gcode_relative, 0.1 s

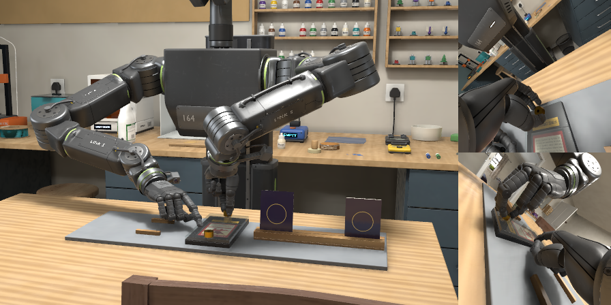R 484 79 4, 26 37 -89, 52 73 45, 0, tips 28 65 79, 24 93 102, 4 34 54, -8 32 50, -19 31 46. L 419 154 41, 0 0 -100, 91 42 0, 17, tips 14 -25 104, 20 -54 105, 4 -54 105, -8 -34 48, -18 -34 44. Base. Camera 1484 536 354, -93 -33 -17, -34 94 0

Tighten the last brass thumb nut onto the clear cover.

T2 G91 G1 X0.0 Y0.0 Z0.0 A0.0 B0.0 C0.0 S26.8
T2 M100 (thumb) 0.0 -1.3 -0.1
T2 M100 (middle) 1.0 -1.4 0.0
T2 M100 (ring) -1.0 -1.0 2.0
T2 M100 (little) 0.7 2.6 2.5
